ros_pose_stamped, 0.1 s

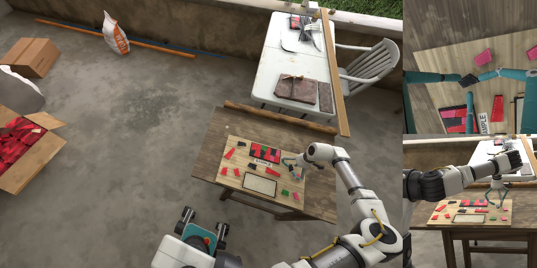R 657 -367 5, 0 0 -100, -81 59 0, 41, tips 0 -27 168, 23 14 167, -23 13 167. Base. Camera 182 16 1026, 43 18 -89, 39 -92 -1
pose: {position: {x: 0.6573, y: -0.3666, z: 0.0054}, orientation: {x: -0.453, y: 0.892, z: 0.002, w: 0.001}}
gripper: {position: 0.0411}
thumb: {thumb_x: 0.0000, thumb_y: -0.0269, thumb_z: 0.1677}
index: {index_x: 0.0234, index_y: 0.0135, index_z: 0.1675}
middle: {middle_x: -0.0234, middle_y: 0.0135, middle_z: 0.1675}
base: {forward: 0.0000, left: 0.0000, turn_left: 0.000}

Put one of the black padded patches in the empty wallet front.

pose: {position: {x: 0.6571, y: -0.3675, z: -0.0022}, orientation: {x: -0.455, y: 0.891, z: 0.000, w: -0.001}}
gripper: {position: 0.0324}
thumb: {thumb_x: 0.0000, thumb_y: -0.0219, thumb_z: 0.1677}
index: {index_x: 0.0193, index_y: 0.0105, index_z: 0.1674}
middle: {middle_x: -0.0194, middle_y: 0.0115, middle_z: 0.1675}
base: {forward: 0.0002, left: -0.0002, turn_left: 0.000}
